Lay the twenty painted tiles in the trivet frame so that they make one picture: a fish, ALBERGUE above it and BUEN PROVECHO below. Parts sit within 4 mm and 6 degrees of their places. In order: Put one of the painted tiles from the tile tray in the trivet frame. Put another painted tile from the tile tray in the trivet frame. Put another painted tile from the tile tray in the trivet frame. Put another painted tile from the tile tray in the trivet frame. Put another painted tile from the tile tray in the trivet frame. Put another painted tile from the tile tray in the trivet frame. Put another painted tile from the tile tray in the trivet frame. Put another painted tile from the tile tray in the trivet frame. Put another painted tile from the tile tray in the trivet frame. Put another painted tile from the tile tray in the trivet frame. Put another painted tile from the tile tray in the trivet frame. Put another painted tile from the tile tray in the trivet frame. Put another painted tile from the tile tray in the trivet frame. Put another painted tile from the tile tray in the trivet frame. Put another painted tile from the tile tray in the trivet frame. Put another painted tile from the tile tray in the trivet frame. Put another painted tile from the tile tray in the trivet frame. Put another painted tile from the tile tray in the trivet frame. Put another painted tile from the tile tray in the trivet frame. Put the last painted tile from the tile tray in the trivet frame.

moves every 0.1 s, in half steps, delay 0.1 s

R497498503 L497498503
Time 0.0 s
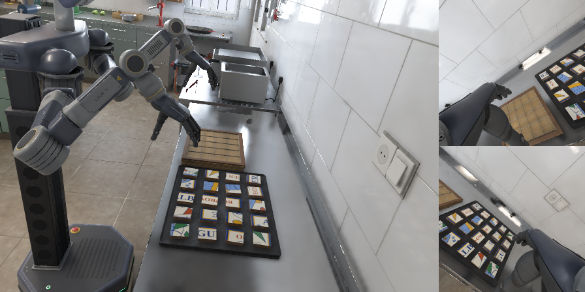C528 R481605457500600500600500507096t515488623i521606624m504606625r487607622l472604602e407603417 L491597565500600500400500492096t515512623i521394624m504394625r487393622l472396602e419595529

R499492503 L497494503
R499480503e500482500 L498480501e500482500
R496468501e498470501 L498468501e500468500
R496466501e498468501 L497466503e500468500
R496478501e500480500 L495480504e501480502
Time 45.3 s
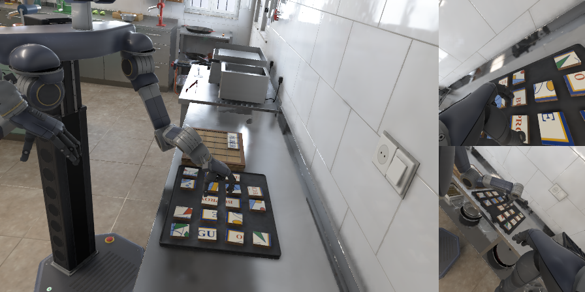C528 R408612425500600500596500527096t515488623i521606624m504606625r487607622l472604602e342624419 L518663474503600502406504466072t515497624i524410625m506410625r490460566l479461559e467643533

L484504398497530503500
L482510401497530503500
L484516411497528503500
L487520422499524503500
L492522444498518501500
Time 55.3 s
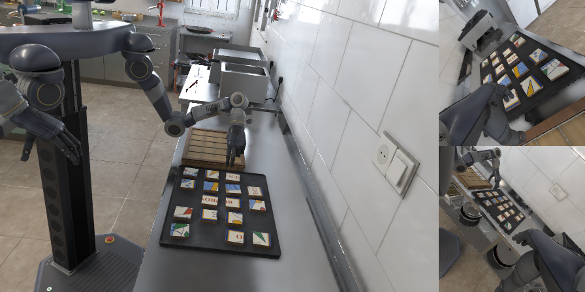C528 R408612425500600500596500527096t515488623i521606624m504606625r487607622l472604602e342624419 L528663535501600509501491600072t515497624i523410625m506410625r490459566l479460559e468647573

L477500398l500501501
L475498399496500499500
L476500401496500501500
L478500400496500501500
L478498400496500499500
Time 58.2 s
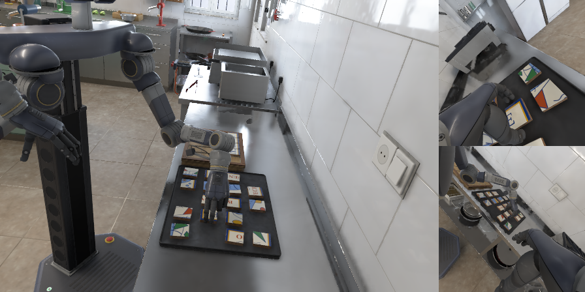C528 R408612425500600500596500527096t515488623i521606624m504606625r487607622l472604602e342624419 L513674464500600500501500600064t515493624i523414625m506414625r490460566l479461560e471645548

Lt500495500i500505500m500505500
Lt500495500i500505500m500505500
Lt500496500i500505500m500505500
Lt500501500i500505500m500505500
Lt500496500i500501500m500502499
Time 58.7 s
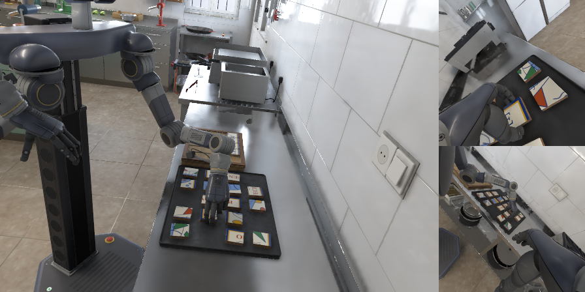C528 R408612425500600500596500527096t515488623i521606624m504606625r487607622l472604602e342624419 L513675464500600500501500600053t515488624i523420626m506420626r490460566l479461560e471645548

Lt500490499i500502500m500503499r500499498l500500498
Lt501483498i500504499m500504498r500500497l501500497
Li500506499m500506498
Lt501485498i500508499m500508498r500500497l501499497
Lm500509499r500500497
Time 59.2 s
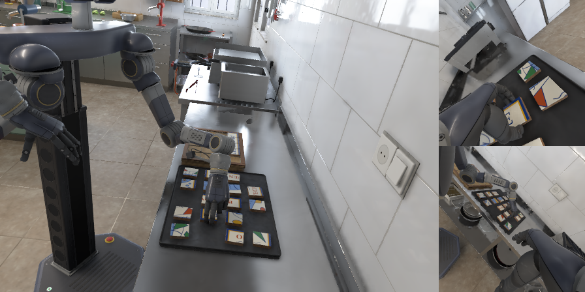C528 R408612425500600500596500527096t515488623i521606624m504606625r487607622l472604602e342624419 L513675464500600500501500600051t515486624i524420625m506420625r490460563l479461556e471645548

Ll501499498
L499488503m500508499r500500497l500500498
L499476504
L503462516500494500500i499508499r500499497l500500498
L505454530498488501500
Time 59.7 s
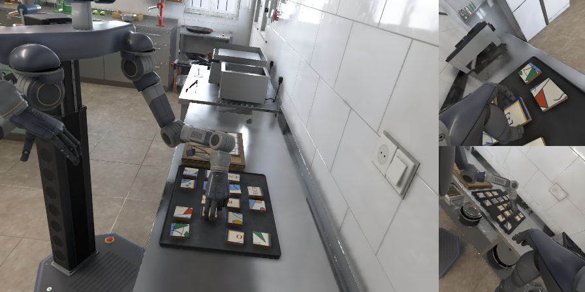C528 R408612425500600500596500527096t515488623i521606624m504606625r487607622l472604602e342624419 L514670466500600500498500600051t516486624i524420625m507420625r490459558l479460553e471645548

L510456551498478501500
L515464571498470501500r499499498l500499499
L518474589498462501500e472522543
L522484600498458501500
L523492604499456498500r500498499l500499499
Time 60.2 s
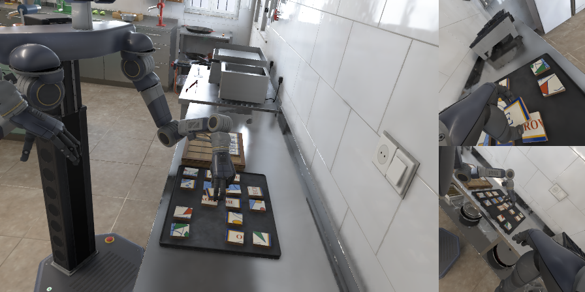C528 R408612425500600500596500527096t515488623i521606624m504606625r487607622l472604602e342624420 L518662485500600497470503595051t516487624i524420625m507420625r490458556l478459552e465650557

L523496602499454498500
L523498602500454500500
L523500602500456500500
L523500604499456498500
L523500604499456498500
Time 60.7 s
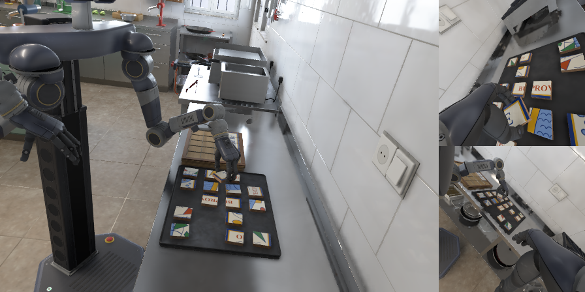C528 R408612425500600500596500527096t515488623i521606624m504606625r487607622l472604602e342624419 L526662515503600497430505571051t516487624i524420625m507420625r490457556l478458551e451656563

L523500602499456498500
L522500600499456498500
L522500600499456498500
L523500602499454498500
L523502602499454498500
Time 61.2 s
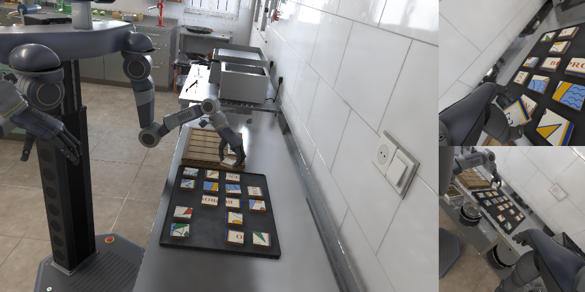C528 R408612425500600500596500527096t515488623i521606624m504606625r487607622l472604602e342624419 L532662543506600497407507535051t516487624i524420625m507420625r490457556l478458551e444657564

L522508600499456498500
L519516591501460497500
L517520579501466497500
L513522559501474497500
L507520540500482500500
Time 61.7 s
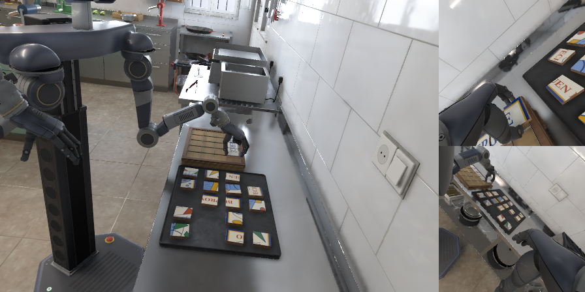C528 R408612425500600500596500527096t515488623i521606624m504606625r487607622l472604602e342624419 L537667562508600499400508506051t516487624i524420625m507420625r490457556l478458551e441658564

L503514522500492500500
L501506510500496500500
L499502504
hold
hold
hold
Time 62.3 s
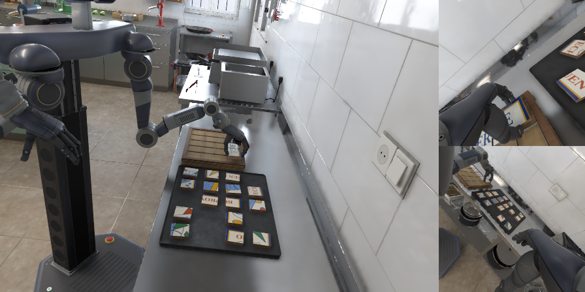C528 R408612425500600500596500527096t515488623i521606624m504606625r487607622l472604602e342624419 L538669566508600500400508501051t516487624i524420625m507420625r490457556l478458551e440658564

hold
hold
L499498498
Lt502485498
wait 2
L496504501501500497500
L494510502503500497500
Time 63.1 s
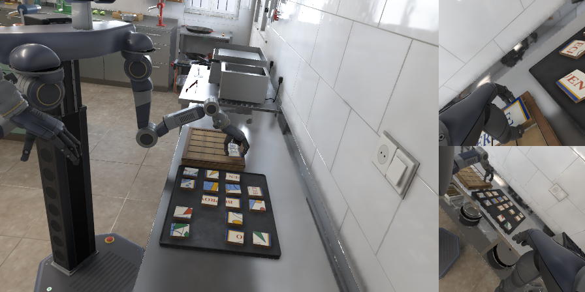C528 R408612425500600500596500527096t515488623i521606624m504606625r487607622l472604602e342624419 L538669565509600500400509501051t517487624i524420625m507421625r490457556l478458551e440658564

L494514500
L496516501
L498512501
L499506503
hold
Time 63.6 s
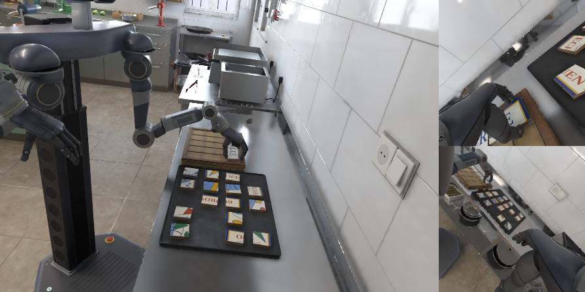C528 R408612425500600500596500527096t515488623i521606624m504606625r487607622l472604602e342624419 L537673565509600501400509501051t516487624i524420625m507421625r490457556l478458551e437658564

L498502501
L498500501
hold
Lt500488499i499506500m500506499
Lt500496500i500502500m500502500
L499498503t500501500i500499500m500499500
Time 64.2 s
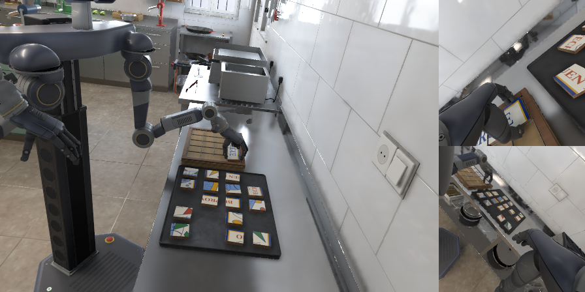C528 R408612425500600500596500527096t515488623i521606624m504606625r487607622l472604602e342624419 L537673565509600501400509501051t516487624i524420625m507420625r490457556l478458551e437658564

Lt500502500i500498500m500498500
L499498503t500503500i500497500m500496500
L498492501t500504500i500496500m500496500
L499482498t500508500i500492500m500491500r500502504l500502504
L496468480499500504500t499507500i500493500r500501503l500501503
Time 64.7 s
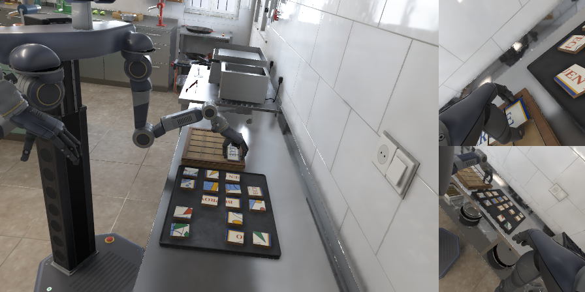C528 R408612425500600500596500527096t515488623i521606624m504606625r487607622l472604602e342624419 L537671565509600501400509501063t516492624i524415625m507415626r490457556l478459551e438658564

L494456462499502509500r500502507l501502506
L493456452499502511500r500501504
L493464454499500511500r500500504l500500503
L496474468499500509500r500500502l500500502
L498482486r500500502l500500502
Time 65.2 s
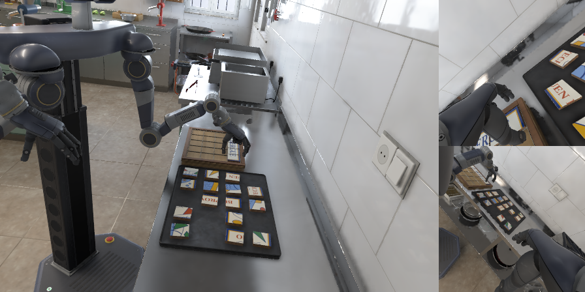C528 R408612425500600500596500527096t515488623i521606624m504606625r487607622l472604602e342624419 L535662554501600501400501502072t515497624i524410625m507409625r490459563l478460557e448657564

L497490497r500500502
Lt500499500r500500502
Lr500501501
Lr500501501
hold
B502494506
